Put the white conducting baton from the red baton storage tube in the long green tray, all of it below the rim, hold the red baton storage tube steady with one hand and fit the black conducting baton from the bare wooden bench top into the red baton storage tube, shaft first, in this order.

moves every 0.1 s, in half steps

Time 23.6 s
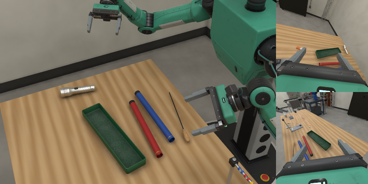C540 R458674562488544411401493510110e507719659 L535675437411545504492475597110e642720413

R503498501 L503498501
R503494501 L503494501
R503480501e499482498 L503480501e500482500
R501464502e499464498 L503464501e500464500
R501450504e499454498 L503450501e499452498
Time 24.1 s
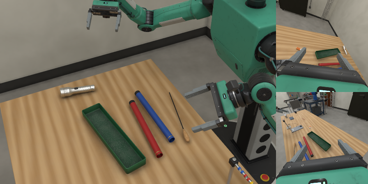C540 R458670562488544411401493510110e507715659 L535671437411545504492475597110e642716413

R503444503e494450496 L503444503e495444493
R503450501e497454497 L501450502e496450495
R503458501e499458498 L501456502e497456499
R501458502e499458498 L501458502e500458500
R501458502e501460497 L503460501e501462502
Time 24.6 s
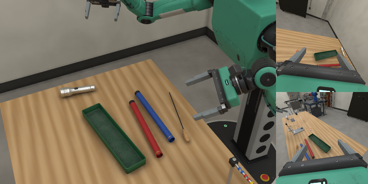C540 R458657562488544411401493510110e506703658 L535658437411545504492475597110e642703412

R503470501e504468501 L503472501e503474508
hold
L503496503
R501500502
hold
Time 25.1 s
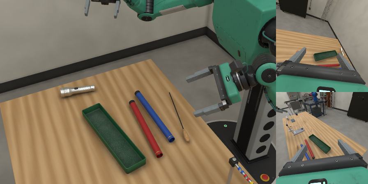C540 R458654562488544411401493510110e507699659 L535655437411545504492475597110e642700413

hold
R508506493503498501500
R514518480506498500491
R526538459513494500500
R537554443517492500491
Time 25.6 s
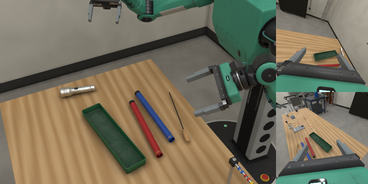C540 R462660556491549414400493507094e506699657 L535655438411545504492475597110e642700413

R543562434520492502500
R543564434520490502494
R543564434520490502500 L503498501
R541564435520490502492e489512449
R544564432522490501500e488512443
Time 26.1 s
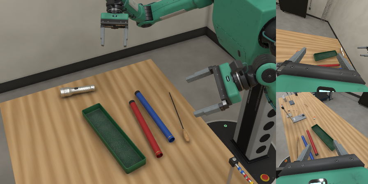C540 R472678538497564424400491496079e504702647 L535655437411545504492475597110e642700413

R545566429522490501493
R544566432522492501500
R543564434520492502493
R541562437520490502500
R540562437520490502493
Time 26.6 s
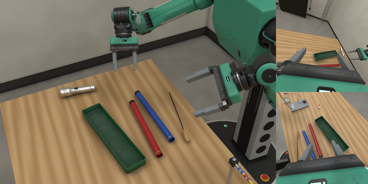C540 R483696519502578437401492486059e501703632 L535655437411545504492475597110e642700413

R540562437520492502500
R541562437520492502497
R543564434520490502500e505506422
R545566434522490501500e507506417
R545564434522490501500e509502416
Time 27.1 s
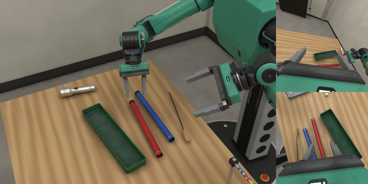C540 R493712503506588452403494477055e501704612 L535655437411545504492475597110e642700413

R541562435520492502500
R540560437520492502500
R540560437520490502500
R540558437520490502500
R537556443518492502500
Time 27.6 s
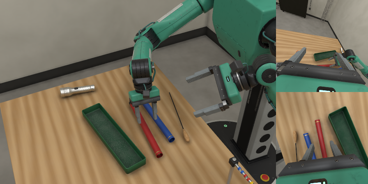C540 R504731483508596472405499468055e505703591 L535655437411545504492475597110e642700413

R530540458513494502500
R517524475507496502500
R507510491
R504502499500500500500
R503498501
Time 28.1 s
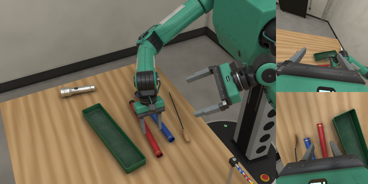C540 R507736478508597477406500465055e508702582 L535655437411545504492475597110e642699413

hold
hold
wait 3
R501496504
R502496506
hold
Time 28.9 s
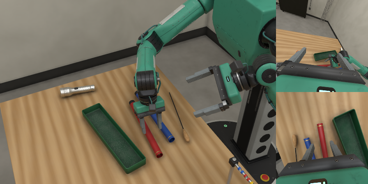C540 R507735478508597477406500465055e508702582 L535655437411545504492475597110e642700413

hold
hold
R502512499500500500495
R505530496500500500491e514516491
R506550492
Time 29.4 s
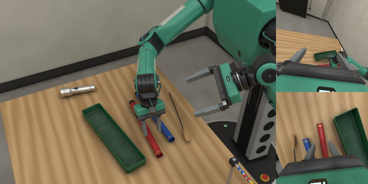C540 R508740477508597477406500465046e509703582 L535655437411545504492475597110e642700413

R507560491
R506554494
R503542497
R502528499
R503520503
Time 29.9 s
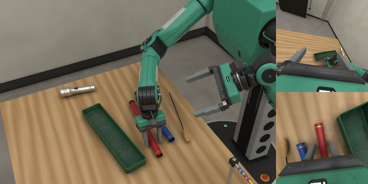C540 R509752476509597477406500465046e513708581 L535655437411545504492475597110e642700413

hold
R501502502
hold
R501498502500500500460
R501498504500500500460
R501496502500500500460
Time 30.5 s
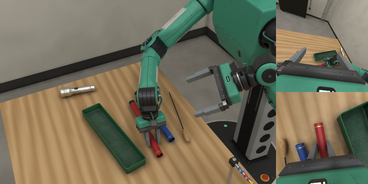C540 R509753476509597477406500465027e513708581 L535655437411545504492475597110e642700413

R501498502500500500473
hold
hold
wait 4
R501494504
R501490504
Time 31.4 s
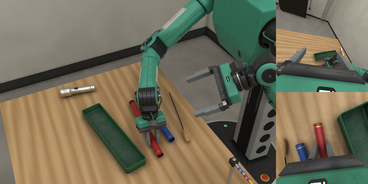C540 R509753476509597477406500465027e513708581 L535655437411545504492475597110e642700413

R501474502
R501456502
R496442501499498504500
R486440503499496509500e487476494
R473450501495494517500
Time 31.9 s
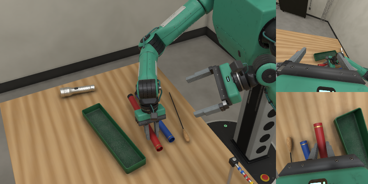C540 R507742476506597477407497464027e510704580 L535655437411545504492475597110e642700413

R460470501494490525500
R454484501493488530500
R449490501494488532500
R449492501494488532500
R451490500492488532500
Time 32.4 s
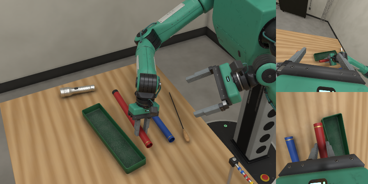C540 R496738475486595472414474457027e506699584 L535655437411545504492475597110e642700413

R452490502492488530500
R450490503492490530500
R449488501492488532500
R447488499493488534500e491496518
R449486499493488534500
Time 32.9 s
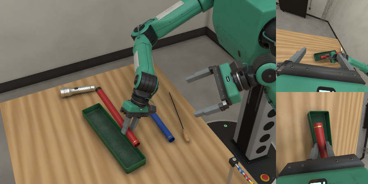C540 R481735475461584462433446450027e502696589 L535655437411545504492475597110e642700413

R454488501492488532500
R463488502494490525500
R475492502495494517500
R485494501497498510500
hold
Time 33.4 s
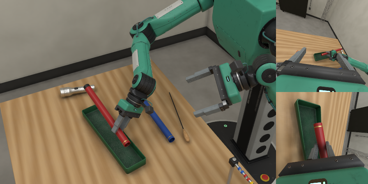C540 R472733474448573455448431449027e501695593 L535655437411545504492475597110e642700413

R499496503499500503500
hold
R501498504
hold
hold
R503504501503500503500
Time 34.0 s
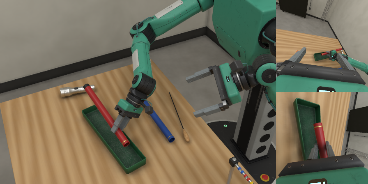C540 R472733474448572454449431449027e501696593 L535655437411545504492475597110e642700413

R503512501508500506500
R502520499513502508500
R499524498517504513500e506484464
R503516497520502516500e501464455
R504502499522500516500e497450455
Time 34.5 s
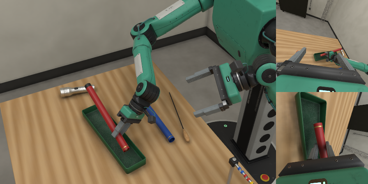C540 R472739473440572464455433441027e502692586 L535655437411545504492475597110e642700413

R504494499522500514500e499446454
R504492499519500512500e502450457
R502492499513500508500e503460465
R503494501508500506500e502472476
hold
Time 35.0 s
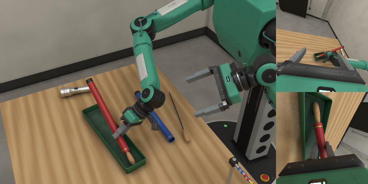C540 R473738473434570475461439431027e501680578 L535655437411545504492475597110e642700413

R503496501503500501500
hold
hold
R501498504
hold
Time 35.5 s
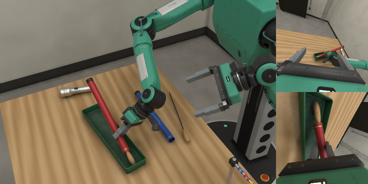C540 R473738473433570476461439431027e501680577 L535655437411545504492475597110e642700413

R499498504 L502498506500500500497
R495496510497500499500 L500508513497506499500
R488494521494500496500 L500520523495512498490
R479494537489500493500 L500536542492520496500
R469494551484500491500 L501550557487528494490
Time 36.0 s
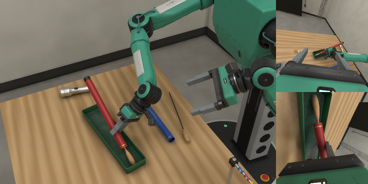C540 R469737478436571472459437434027e499680583 L535661443412547511502479598089e643702415

R462496562483502489500 L502560565487534492500
R458496568485502486500 L502562567487536492491
R454500575488502483500 L502566567487536492500
R450502581492502482500 L502564565485534493490
R447504584494504483500 L503564564487534492500
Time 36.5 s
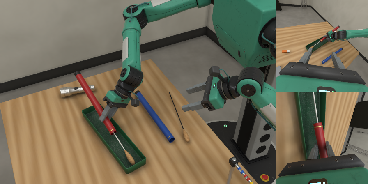C540 R457738497446576464448437443027e492681606 L535679460423556531532491594069e644707418

R447502584497504484500 L503562564487536492490
R447502584502504487500 L503564564487536492500
R447500584507504489500 L503564564487536492491
R450500581511502496500 L505564564487536492500e472516505
R453496578516502503500 L505564564487534492490
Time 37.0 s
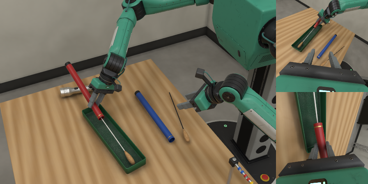C540 R444738516452582469441443442027e491678623 L535695475438565545558498582050e641709419

R457490572520502508500 L505564562485534493500
R458484568520502510500 L505564562485536493496
R461478564516500509500 L505564562487536492500
R463472564509500507500 L507564561487534492500
R475464555499500503500 L507564561487534492500
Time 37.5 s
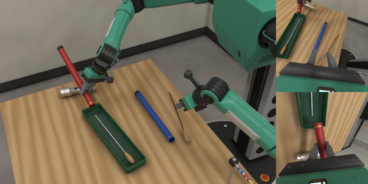C540 R433734534446582481445448435027e490672632 L536712491459574553581502559036e631715422

R495464546491502499500 L507564561485536493500
R535470526482502496500 L506564559484536491500
R571478503474502492500 L505562557487534492500e442532535
R595484488467502490500 L505560556487534492500
R606488482465502491500 L506556553487532494500
